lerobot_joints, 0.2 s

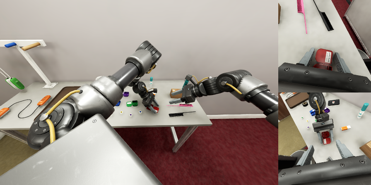R joints 91 -6 -89 58 -55 32 -125, 545 187 167, -24 69 -68, 94 33 0, 69. L joints 102 7 145 100 76 -1 -83, 518 270 16, 22 -65 -73, -95 -31 0, 62. Torso joints 655. Camera 110 58 577, 54 51 -67, 69 -72 0
{"right_j1.pos": 90.6, "right_j2.pos": -5.6, "right_j3.pos": -88.6, "right_j4.pos": 57.7, "right_j5.pos": -54.6, "right_j6.pos": 31.7, "right_j7.pos": -125.2, "right_grip.pos": 63, "left_j1.pos": 102.5, "left_j2.pos": 6.9, "left_j3.pos": 144.9, "left_j4.pos": 99.6, "left_j5.pos": 75.8, "left_j6.pos": -0.9, "left_j7.pos": -82.8, "left_grip.pos": 56, "t1.pos": 654.6}

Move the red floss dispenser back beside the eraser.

{"right_j1.pos": 90.7, "right_j2.pos": -5.7, "right_j3.pos": -88.7, "right_j4.pos": 57.5, "right_j5.pos": -54.6, "right_j6.pos": 31.8, "right_j7.pos": -125.2, "right_grip.pos": 63, "left_j1.pos": 102.5, "left_j2.pos": 6.6, "left_j3.pos": 144.8, "left_j4.pos": 99.6, "left_j5.pos": 75.5, "left_j6.pos": -0.8, "left_j7.pos": -82.3, "left_grip.pos": 53, "t1.pos": 654.3}
